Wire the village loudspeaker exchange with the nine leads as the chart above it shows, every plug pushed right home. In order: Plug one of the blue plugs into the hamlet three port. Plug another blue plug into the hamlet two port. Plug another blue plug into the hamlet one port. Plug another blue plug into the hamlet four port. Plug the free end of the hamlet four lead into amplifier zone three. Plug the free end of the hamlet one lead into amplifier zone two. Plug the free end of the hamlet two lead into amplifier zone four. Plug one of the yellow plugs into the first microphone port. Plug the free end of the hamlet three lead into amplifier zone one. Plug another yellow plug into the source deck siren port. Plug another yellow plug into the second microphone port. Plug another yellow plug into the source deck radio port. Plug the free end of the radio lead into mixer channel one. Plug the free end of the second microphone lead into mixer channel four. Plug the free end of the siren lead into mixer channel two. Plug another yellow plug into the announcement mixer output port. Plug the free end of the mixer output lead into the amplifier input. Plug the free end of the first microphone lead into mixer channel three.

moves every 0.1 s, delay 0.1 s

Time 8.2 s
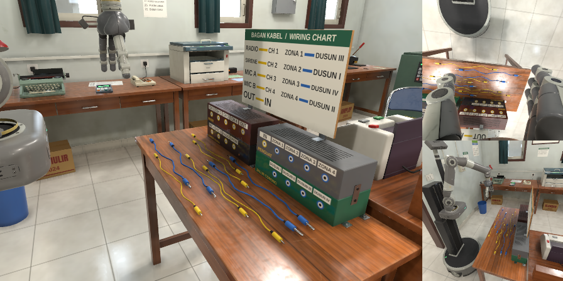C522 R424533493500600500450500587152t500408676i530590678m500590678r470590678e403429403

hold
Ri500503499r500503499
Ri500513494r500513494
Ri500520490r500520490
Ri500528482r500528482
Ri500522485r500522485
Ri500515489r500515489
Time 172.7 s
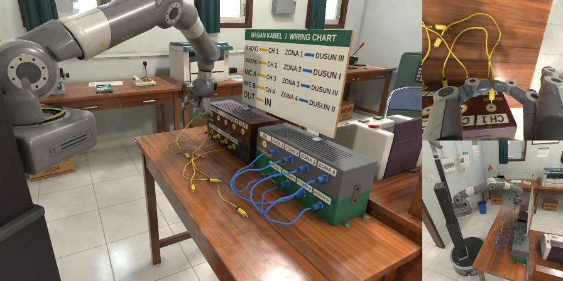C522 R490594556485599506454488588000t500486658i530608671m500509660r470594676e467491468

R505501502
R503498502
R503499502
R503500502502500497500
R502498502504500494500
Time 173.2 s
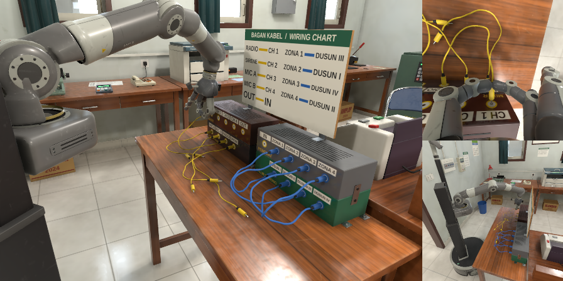C522 R493594557483598505453488588000t500486658i530608671m500509660r470595676e467492469

R502495502506498490500
R503495503507495488500t500505497m500492496
R504496503507495489500t500506496m500491495
R505496503505496492500t500508496m500488493
R507497504503498496500t500509495m500487492
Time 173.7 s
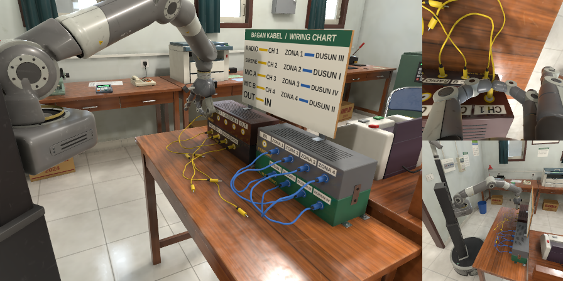C522 R494593558500599515446488583000t500486658i530608671m500508660r470595676e465481464

R509497505t500510494m500485491
R511497505
R510498504
hold
hold
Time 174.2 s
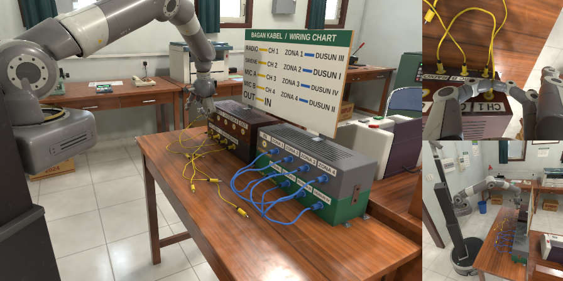C522 R495593559501599516445487583000t500485659i530608671m500508660r470595676e465482465

R505498501
R502498500
R501499500
hold
hold
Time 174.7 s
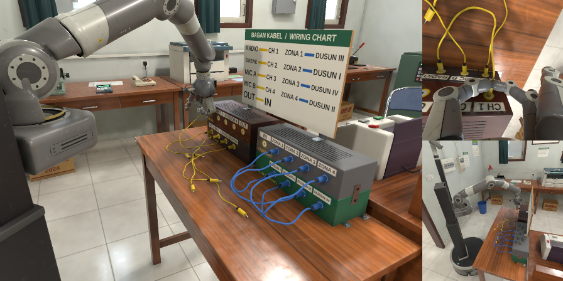C522 R495593559502599516445487583000t500485659i530608671m500508660r470595676e465481464

Rt500509494i500502499m500488492r500503499
Rt500503496i500508494m500497496r500514492
Rt500496498i500511491m500507499r500517491
Rt500494499m500510500r500521487
R501498500t500493500i500509493m500512501r500518487
Rt500494500m500507501r500512490
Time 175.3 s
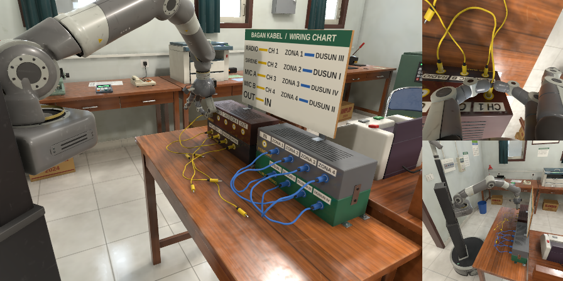C522 R495593559502599516445487583009t500482658i530613667m500514659r470614666e465481464

Ri500506495r500508493
Rt500499500i500505496
R497497498t500501500i500505496m500499500
R493491495500501500500
R487485487500506499500i500505496
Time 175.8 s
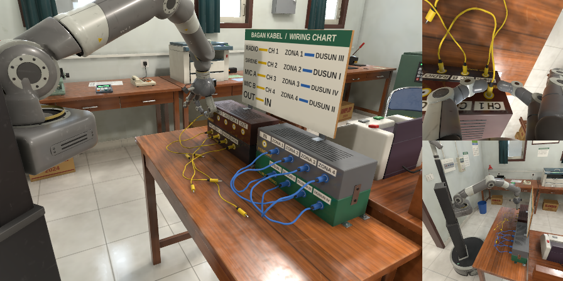C522 R494592559502599516445487583017t500478657i530620661m500519660r470625657e465480464

R479482475499512499500i500504496
R479486463499519500500
R484496452499525500500i500504497
R491505446499529500500i500503497
R495510446499530500500i500504496
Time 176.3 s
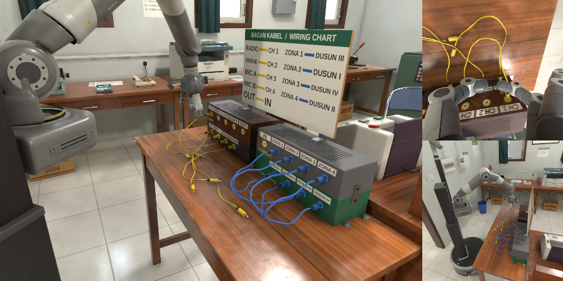C522 R485587537510599514482488598016t500479658i530623658m500518660r470625657e454458453

R498512446498529500500i500502498
R499513445498529500500i500501499e486484490
R500513446499530500500
R501513446498530500500
R502513447498529500500
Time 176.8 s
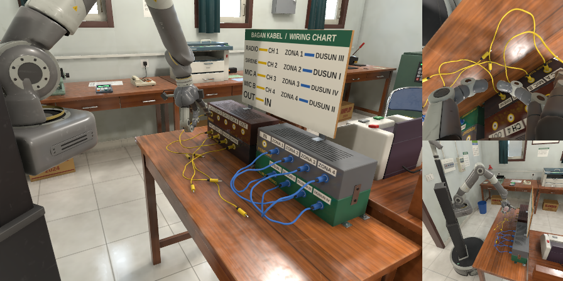C522 R484594506515599505538490592016t500479658i530625657m500518660r470625657e446449448

R502513447498529500500
R503512447498529500500
R502513447498529500500
R502515448499529500500
R503517449499529501500
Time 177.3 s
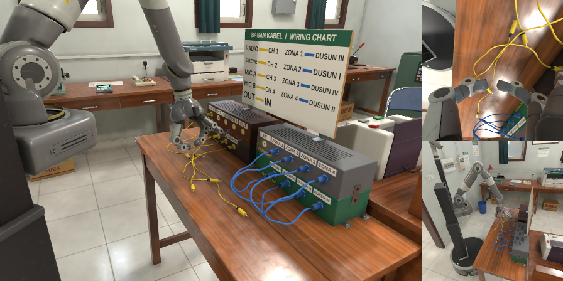C522 R485601479515599495578491561016t500479658i530625657m500518660r470625657e443446447

R502519453498528501500
R502520459498525501500
R501518469499519500500
R500513479500513500500
R500508488500507500500
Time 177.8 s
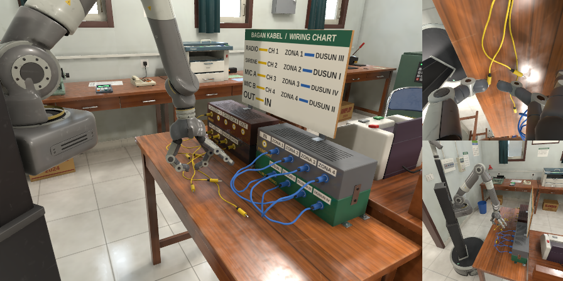C522 R486611456509599488598493518016t500479658i530625657m500518660r470625657e449450448

R500504495499503500500
R500501498499501500500
R500500500
hold
hold
R501510500
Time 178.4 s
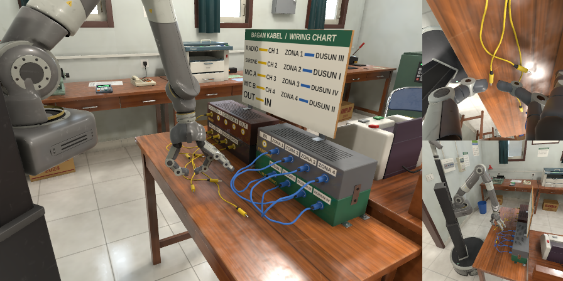C522 R486612455509599487599493515016t500479658i530625657m500518660r470625657e449451449

R501520499
R501522500
R500518500
R499513500
R500509500
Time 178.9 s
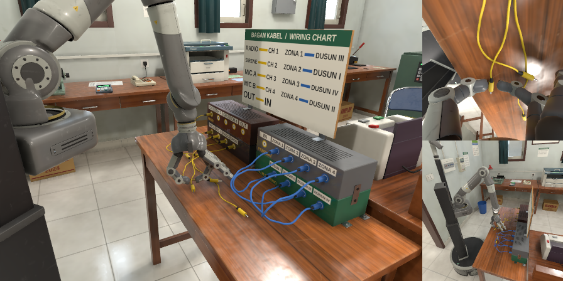C522 R486621455509599487599494515016t500479658i530625657m500518660r470625657e453458454

R500504500
R500502500
R500501500
Rt500500501
hold
hold
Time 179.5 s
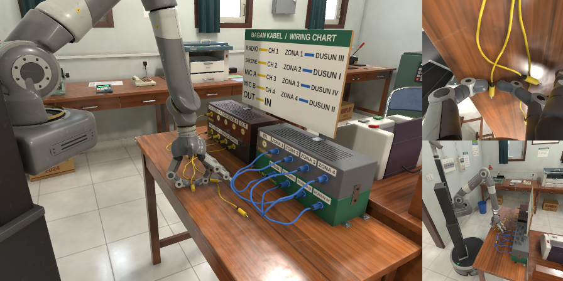C522 R486623455509599487599493515015t500479657i530625657m500518660r470625657e454460456

Rt500504501m500495501
hold
Rt500504500m500495500
Rt500504500m500494499
Rm500494499
Rt500503501m500495500
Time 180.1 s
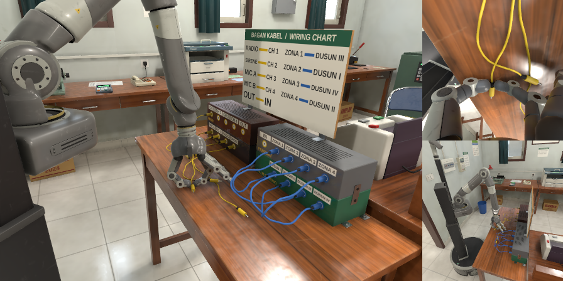C522 R486623455509599487599493515003t500484657i530625657m500511660r470625657e454460456

Rt500499500m500499500
Rt500502498i500497503m500495496r500497503
Rt500505496i500493506m500490493r500493506
Rt500508496i500493506m500487492
R500498500t500507496i500492506r500493506
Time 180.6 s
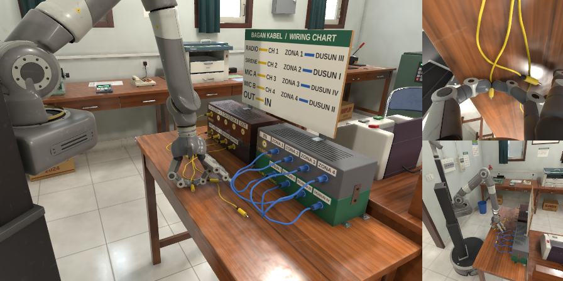C522 R486624455509599487599493515001t500485657i530621660m500509659r470621660e454460456

R500493500501499500500t500505498i500492506m500491496r500492506
R501488502501497500500t500503499i500492506m500494497r500492506
R502484503501495500500i500492505r500492506
R503476509501488500500t500504499i500492505r500492505
R506467516502479500500i500492505m500493496r500493504
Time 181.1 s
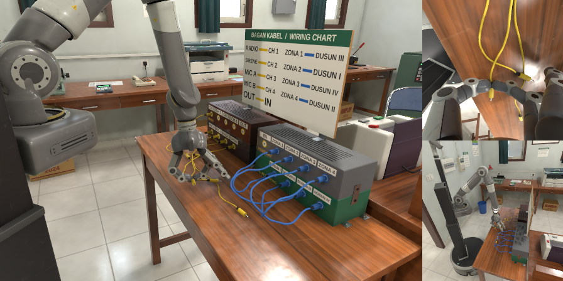C522 R487616457510599490596493526001t500485657i530608669m500509660r470610669e452454450

R509465521503473500500i500492505r500497502e497477465
R510470524503470501500t500505497i500492505m500492495r500496502e504483464
R511476527503470502500t500506497i500494503m500491495r500495503e508490469
R510480529503471502500t500507496m500489494r500497502
R511483531503471503500m500488493r500497501
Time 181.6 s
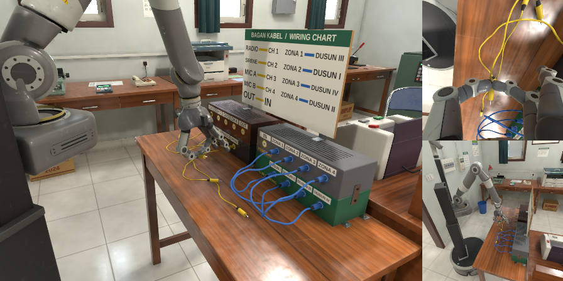C522 R492601469512599500572491568000t500486657i530598675m500508659r470602673e451446436

R511485533503470503500t500508496i500498501m500486492
R511487534503471503500i500497501r500499500
R510487535503471503500r500497501
R510487535502470504500t500509495r500496502
R510487535502470504500
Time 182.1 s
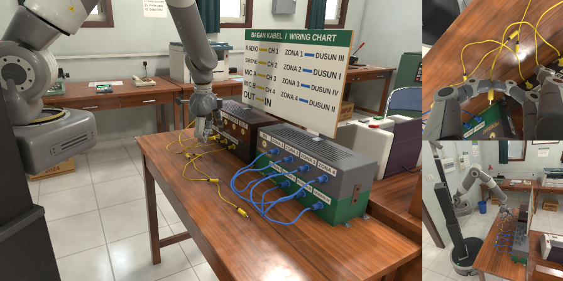C522 R497593488503600509524490597000t500486658i530595676m500508660r470599674e460449427

R511489535502471504500r500496502
R512492533501471504500
R515498530501472504500
R520506526501475503500
R519511520500481502500
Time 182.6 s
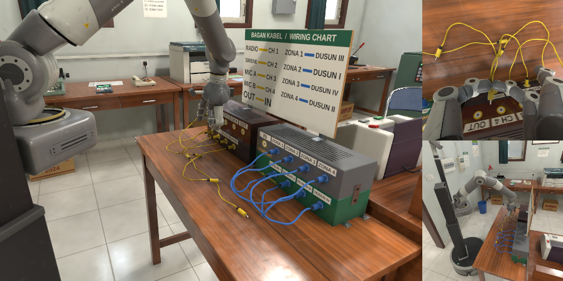C522 R505589506490599509470488595000t500486658i530595676m500508660r470595677e473461427

R515511513500488501500
R509508507500493500500
R505504502
Rt500506497i500499500m500490494r500499500
Rt500504498m500493496
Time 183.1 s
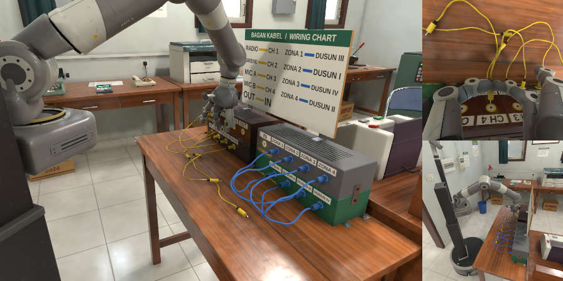C522 R511593511487599507455488588000t500486658i530594676m500508660r470595677e480473433

R500500500
hold
Ri500501500
R502501502500499501500
R506502504498497504500
R507503505498497505500
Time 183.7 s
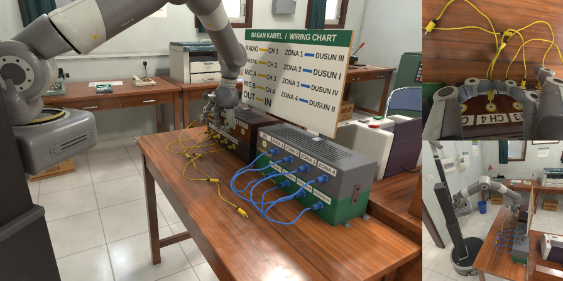C522 R511593511486599506454488588000t500486658i530595676m500508660r470594677e480473433

R506502505t500505498m500492496r500501500
R504500503m500493496
R503499502
R502500501501500498500
R502499501502499495500
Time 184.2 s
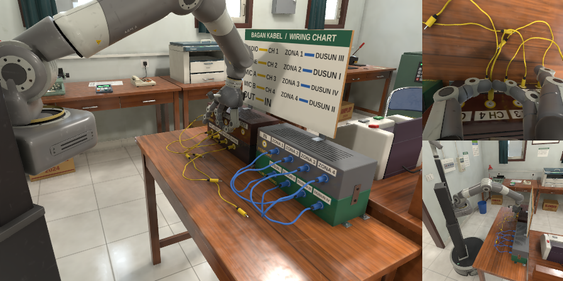C522 R514594513483598505452487587000t500486658i530595676m500508660r470595677e482478436

R502497502504497492500
R503496503507496489500t500505497m500492495
R504496502508497489500t500506496m500491494e495483487
R506496502506497490500t500507496m500489494e496488490
R506498504504498494500t500508495m500488493e497494495
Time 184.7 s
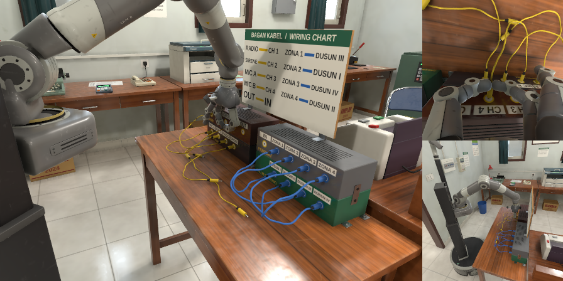C522 R515593514498599514446488584000t500486659i530594676m500508660r470595677e479471432

R508497505t500509494m500486491
R510496505t500510494m500485491
R511497505501499498500
R508498505
hold
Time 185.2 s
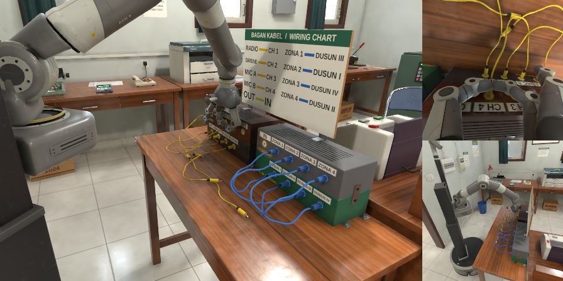C522 R517593515501599516445488583000t500486659i530594676m500508660r470595677e479471431

R506498504
R503499502
R501499501
hold
R501499501
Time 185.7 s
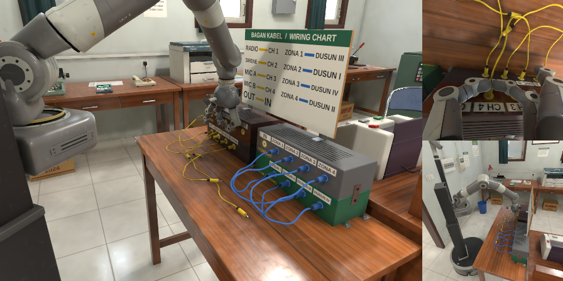C522 R517593515502599516445488582000t500486659i530594676m500508661r470595677e478470431

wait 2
R501499501500500500500t500509494i500503499m500487492r500503498
Rt500503496i500514492m500496495r500514492
Rt500496498i500521488m500507499r500517491
Rt500494499i500521487m500511500r500522486
Rt500493500i500519487m500512501r500518487
Rt500494500m500507501r500513490
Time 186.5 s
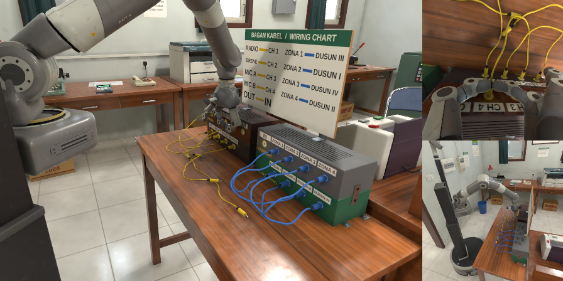C522 R516593515502599516445488582009t500482658i530616664m500515660r470614665e478470431

Rt500495500i500507494m500502500r500508494
Rt500499500
R497497498t500501500
R492491496r500501499
R487486492
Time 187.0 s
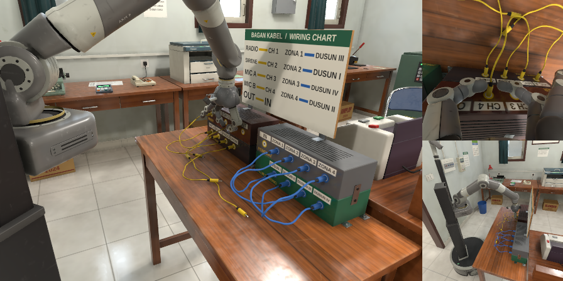C522 R516593515502599516445488582018t500478658i530624657m500519660r470623658e478469430

R481483487500501500500
R475482478500502500500
R469482468499504499500
R467486461499506499500
R469493456499508500500
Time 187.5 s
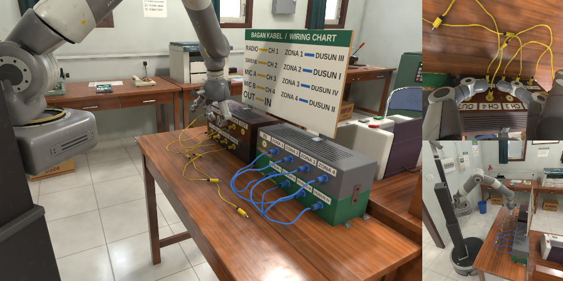C522 R505584505504599516447488584016t500479658i530625657m500519660r470623659e469455423

R473500453499511500500
R477506451499515500500e474478485
R484514453498519499500e481485493
R493525456498522499500e489493505
R503535464498523500500e500503518
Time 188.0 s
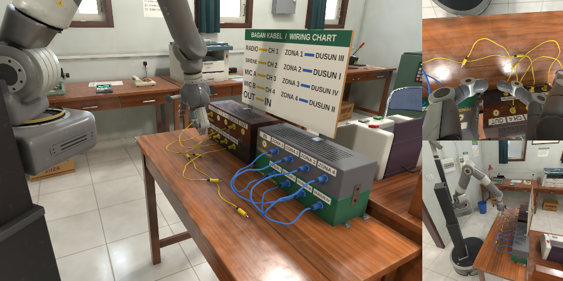C522 R491586477511599512474491596016t500479658i530625657m500519660r470623659e453441416

R511542473498523500500e512514529
R516543481499521499500
R517538488499517499500
R514529492499513499500
R510520495499508499500
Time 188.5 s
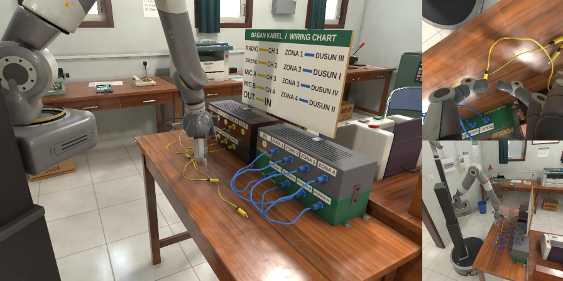C522 R497608464514599506513492599016t500479658i530625657m500519660r470623659e461450430

R507511498499504499500
R503505500499502499500
R501501501
hold
R501500500
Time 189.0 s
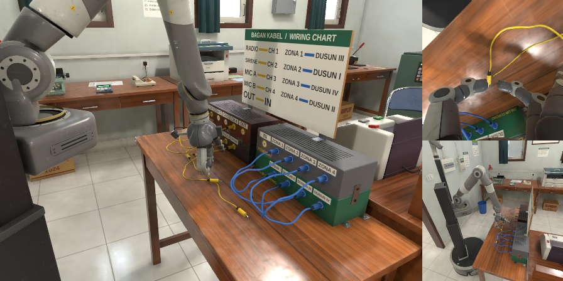C522 R499612463515599504519493598016t500479658i530625657m500519660r470623659e462453434

hold
hold
R501510497500501500500
R502520495501503500500
R502522497
R501518498500501500500
